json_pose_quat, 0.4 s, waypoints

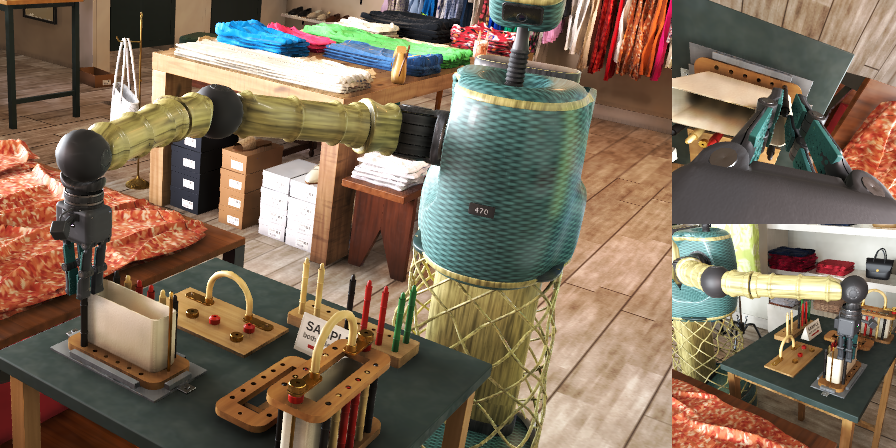R 945 -539 141, 0 0 -100, -20 -98 0, 15. Base. Camera 2037 277 801, -88 -30 -36, -36 93 10
{"arm": {"position": [0.945, -0.539, 0.141], "rotation": [0.002, -0.995, 0.102, 0.000], "gripper": 0.015}, "base": [0.000, 0.000, 0.000]}

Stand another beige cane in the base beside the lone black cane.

{"arm": {"position": [0.943, -0.538, 0.162]}}
